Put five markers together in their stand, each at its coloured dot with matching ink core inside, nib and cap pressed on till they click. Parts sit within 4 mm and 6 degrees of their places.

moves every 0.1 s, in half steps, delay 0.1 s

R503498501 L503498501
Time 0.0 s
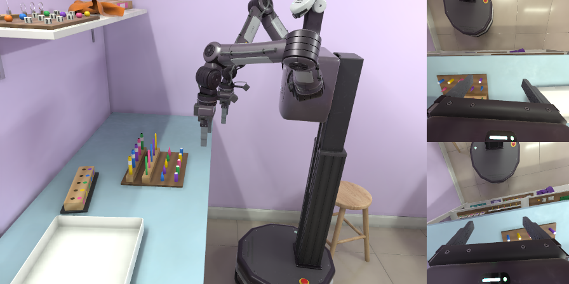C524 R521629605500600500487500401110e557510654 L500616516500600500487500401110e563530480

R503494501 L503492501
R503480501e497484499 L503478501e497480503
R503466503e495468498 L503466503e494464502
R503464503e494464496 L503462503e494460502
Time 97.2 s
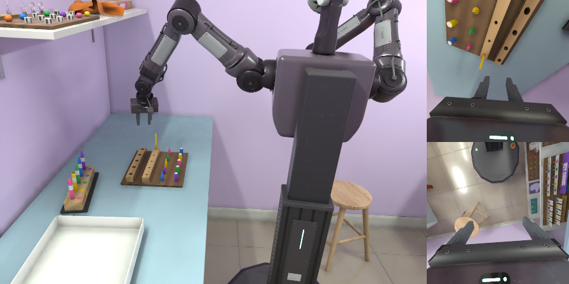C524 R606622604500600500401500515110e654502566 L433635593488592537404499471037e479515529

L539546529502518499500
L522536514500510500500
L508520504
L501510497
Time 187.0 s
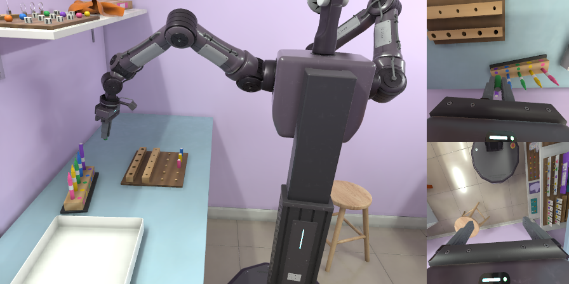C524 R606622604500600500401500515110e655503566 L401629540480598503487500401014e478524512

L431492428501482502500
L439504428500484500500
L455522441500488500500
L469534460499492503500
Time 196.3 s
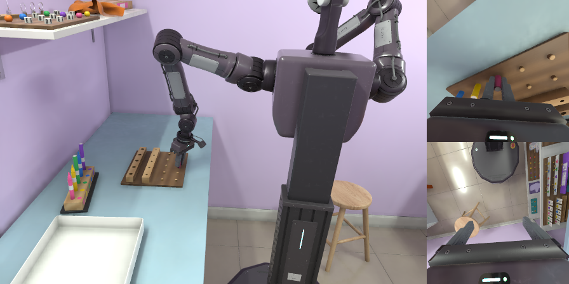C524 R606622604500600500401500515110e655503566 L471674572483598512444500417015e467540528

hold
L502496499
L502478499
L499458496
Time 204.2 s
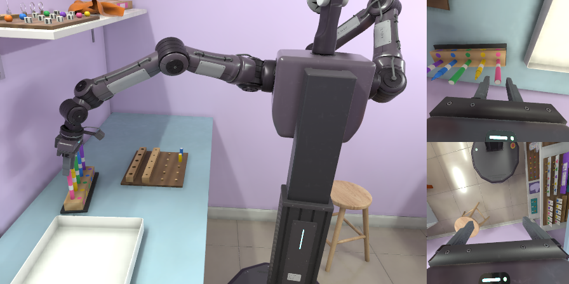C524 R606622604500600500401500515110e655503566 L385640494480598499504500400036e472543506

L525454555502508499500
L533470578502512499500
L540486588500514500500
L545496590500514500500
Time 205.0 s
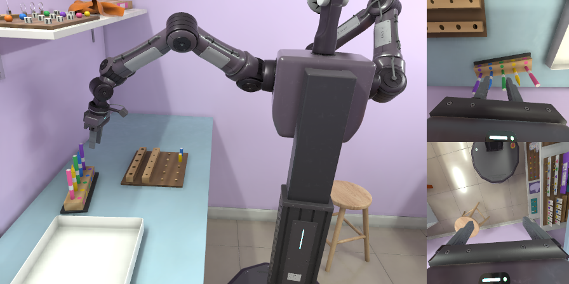C524 R606622604500600500401500515110e654503566 L400631527480598503487500401036e480525507

L561514579500514500500
L564516576502514499500
L567518572502514499500
L571520571500514500500
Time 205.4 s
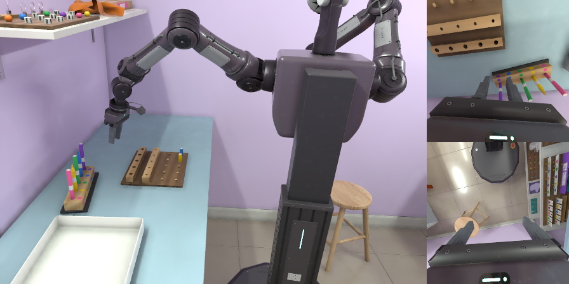C524 R606622604500600500401500515110e654503566 L413634545480598505476500403036e480524507

L574520568500514500500
L576522563500514500500
L579522560502514499500
L581524557502514499500
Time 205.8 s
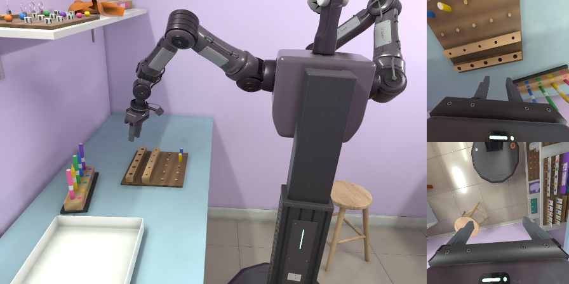C524 R606622604500600500401500515110e654503566 L429639561480598507466499406036e479524509

L582526555500514500500
L583528550500514500500
L584530548500514500500
L584532543500512500500
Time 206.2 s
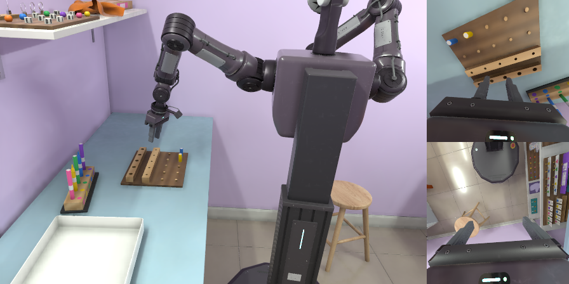C524 R606622604500600500401500515110e654503566 L446645574481598509456500410036e476527513

L585538539502512499500
L581544534502512499500
L566548526500510500500
L548548517500508500500
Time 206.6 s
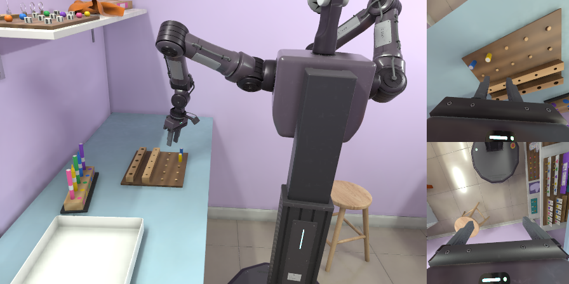C524 R606622604500600500401500515110e654503566 L465654583482598511447500415036e470534522

L526536508
L511522501
L503510497
L501504497
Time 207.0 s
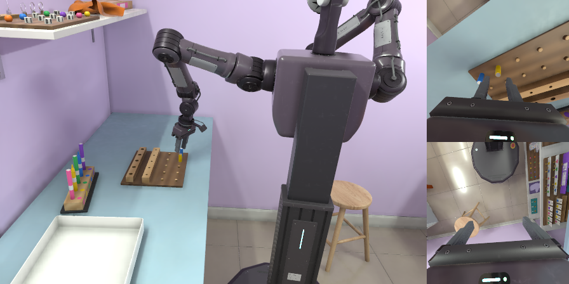C524 R606622604500600500401500515110e654503566 L471663586483598512444500417036e467540529

hold
hold
hold
hold
L501508497
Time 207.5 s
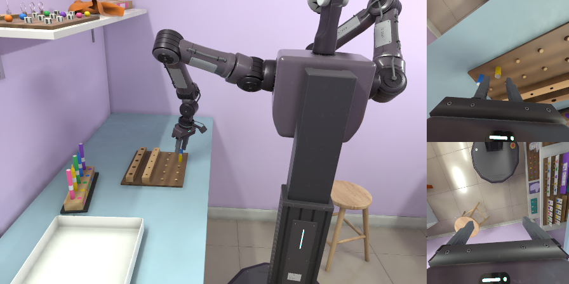C524 R606622604500600500401500515110e654503566 L471664586483598512444500417036e466540529

L501522497500500500489
L501536497
L501542497
L501534497
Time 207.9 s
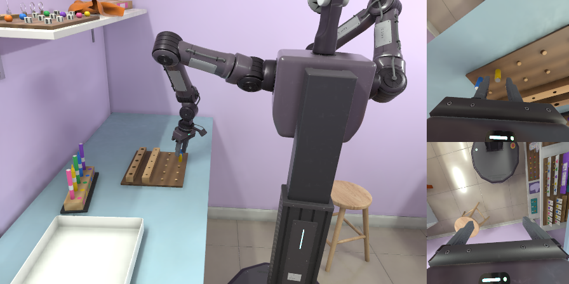C524 R606622604500600500401500515110e654503566 L471668586483598511444500417034e465543532

L503520497
L501508497
hold
hold
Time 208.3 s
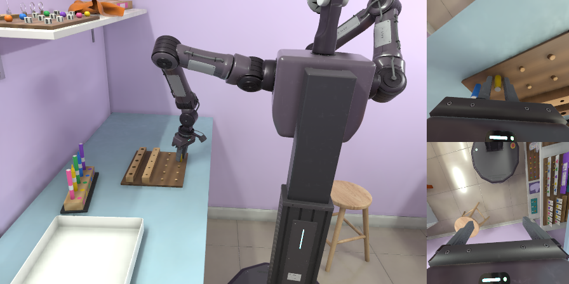C524 R606622604500600500401500515110e655503566 L471674586483598512444500417025e464546535

L501498497500500500475
hold
hold
hold
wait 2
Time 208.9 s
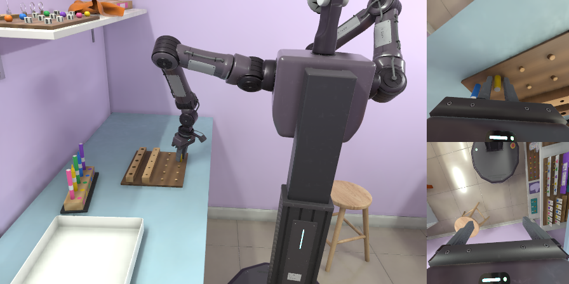C524 R606622604500600500401500515110e654503566 L471674586483598511444500417018e464546535

hold
hold
L501494497
L501478497
L499458498
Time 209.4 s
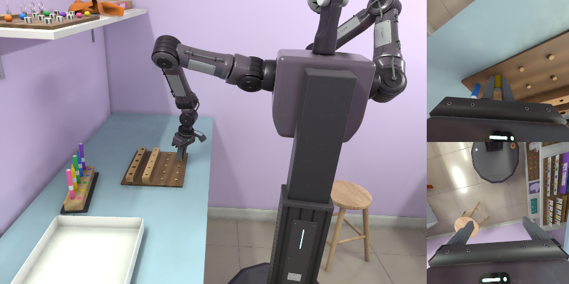C524 R606622604500600500401500515110e654503566 L471673586483598511444500417014e465546535

L485442494500498500500
L471434489500496500500
L445434481500492500500
L425438473500488500500
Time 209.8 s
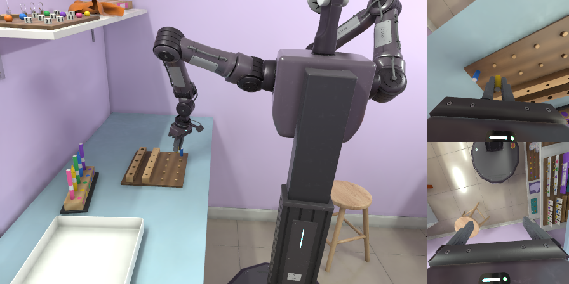C524 R606622604500600500401500515110e654503566 L466661585483598511446500416014e467538528

L415446468500486500500
L411452463500486500500
L412456458500486500500
L413458456500486500500
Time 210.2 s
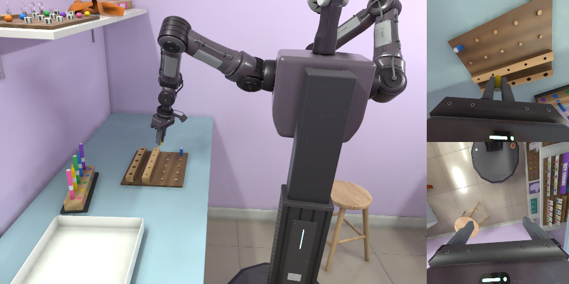C524 R606622604500600500401500515110e654503566 L447649577482598509456500410014e473529519

L414460451500484500500
L416462446501484502500
L419464441501486502500
L422466438500486500500
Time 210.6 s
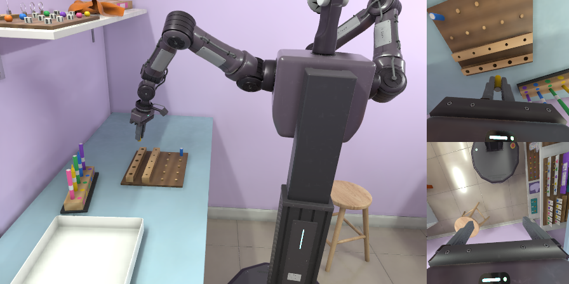C524 R606622604500600500401500515110e654503566 L428641566481598507466500406014e476525514

L422468433500484500500
L426468430500484500500
L430468425499486503500
L433470421499486503500
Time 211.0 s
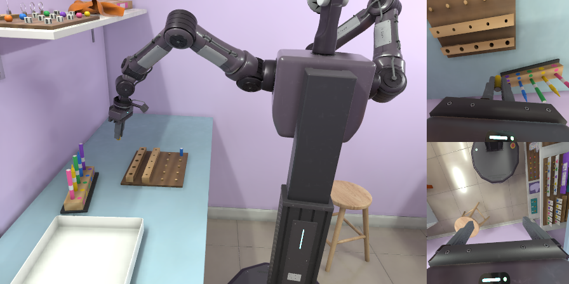C524 R606622604500600500401500515110e655503566 L410634551480598505478500403014e478524512

L436474418500484500500
L439476415500484500500
L443480412500484500500
L446486409501484502500
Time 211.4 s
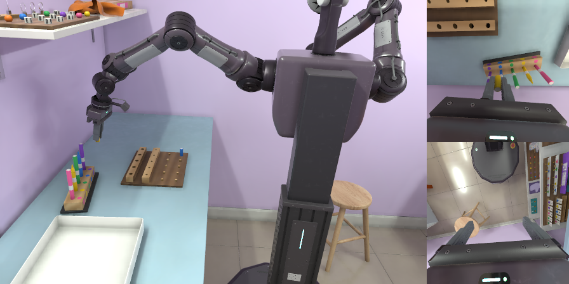C524 R606622604500600500401500515110e655503566 L396628533480598502489500401014e477526511

L449494407501484502500
L456504409500486500500
L465520423498488501500
L476534443498490501500
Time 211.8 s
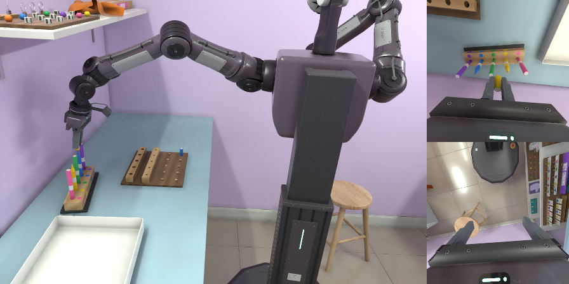C524 R606622604500600500401500515110e655503566 L385628512480598500501500400014e474532511

L490532470
L499522490
L503512497
L503504497
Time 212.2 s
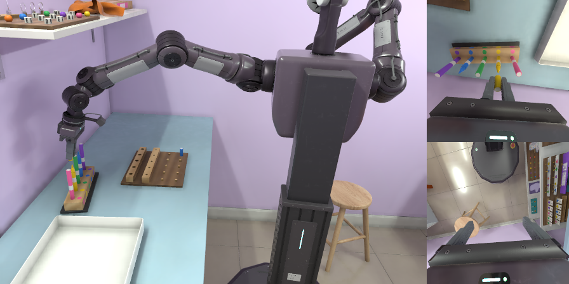C524 R606622604500600500401500515110e655503566 L382635507480598499504500400014e471539511

hold
hold
hold
L504512499
L504526499
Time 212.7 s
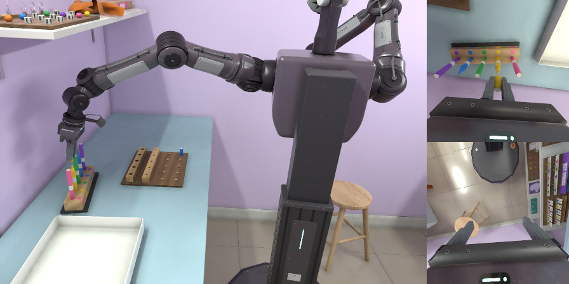C524 R606622604500600500401500515110e655503566 L382635507480598499504500400014e471540511

L504530499
L502528499
L502524499
L504522499
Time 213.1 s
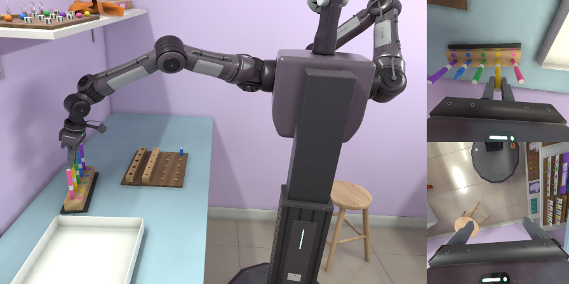C524 R606622604500600500401500515110e655503566 L383642507480598499504500400014e470544511

L503518497
L501516497
L502514499
L504516499
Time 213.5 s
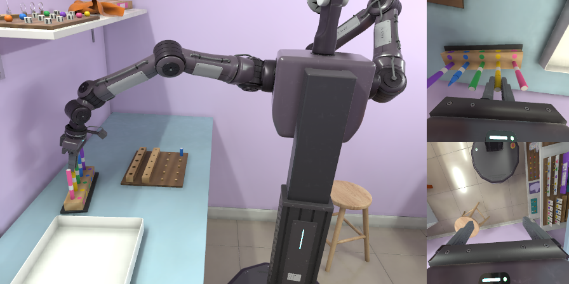C524 R606622604500600500401500515110e655503566 L382646507479598499504500400014e469547511

L504522501501500497500
L503528501
L501530502
L501534504
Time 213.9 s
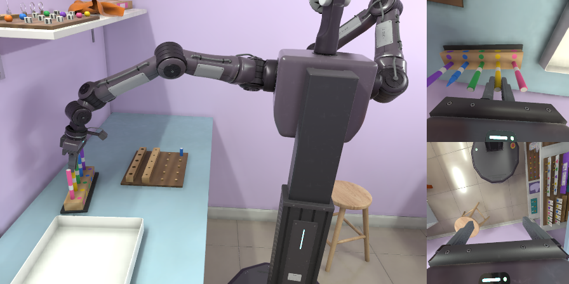C524 R607622604500600500401500515110e654503566 L383647506479598499505500400014e469548511

hold
L501532504
L501524504
L503512503
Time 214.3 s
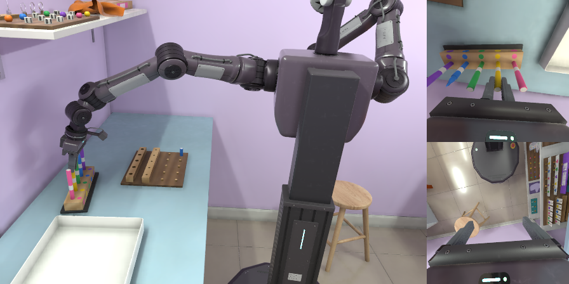C524 R607622604500600500401500515110e654503566 L383647506478598500505501400014e469549511

L503500503
L503490501
L504486501500500500500e501486504
Le503488501
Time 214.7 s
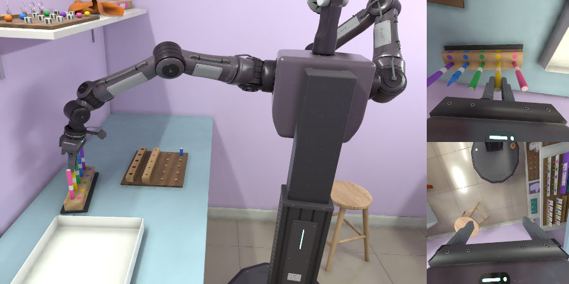C524 R605622604500600500401501515110e654503566 L382647507480598499504500400014e469547511

hold
hold
hold
hold
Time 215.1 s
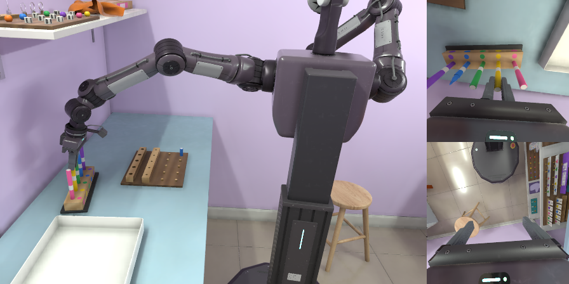C524 R606622604500600500401500515110e655503566 L383645507480598499504500400014e469545511

hold
hold
L504504499501500502510
L501510497501500502511
